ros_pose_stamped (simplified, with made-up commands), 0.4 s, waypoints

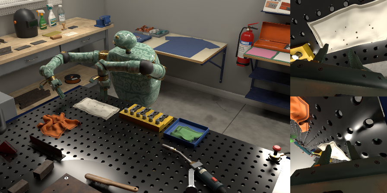R 573 -247 51, 2 67 -74, -41 -67 -62, 44. L 473 40 99, 3 1 -100, -48 -88 -2, 58. Base. Camera 1786 1235 1026, -74 -49 -47, -56 83 1
right_pose: {position: {x: 0.5733, y: -0.2472, z: 0.0515}, orientation: {x: -0.912, y: 0.197, z: 0.065, w: 0.354}}
right_gripper: {position: 0.0444}
left_pose: {position: {x: 0.4726, y: 0.0398, z: 0.0992}, orientation: {x: -0.968, y: 0.249, z: -0.011, w: 0.010}}
left_gripper: {position: 0.0583}
base: {forward: 0.0000, left: 0.0000, turn_left: 0.000}

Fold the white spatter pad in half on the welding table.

right_pose: {position: {x: 0.5895, y: -0.2538, z: 0.0428}, orientation: {x: -0.907, y: 0.131, z: 0.055, w: 0.395}}
left_pose: {position: {x: 0.4800, y: 0.0310, z: 0.1015}, orientation: {x: -0.984, y: 0.178, z: 0.001, w: -0.001}}
base: {forward: -0.0001, left: -0.0003, turn_left: 0.000}
